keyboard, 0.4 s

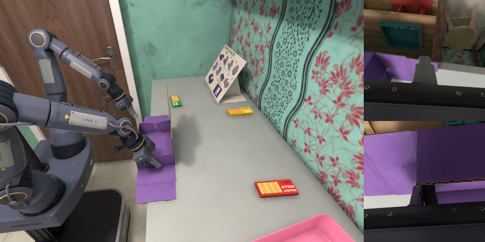R -122 580 524, 46 89 5, -10 0 99, 2. L -273 566 857, 47 88 -6, -6 9 99, 0. Base. Camera 1402, -3 58 81, 100 4 0

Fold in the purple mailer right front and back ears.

R> s1 x2
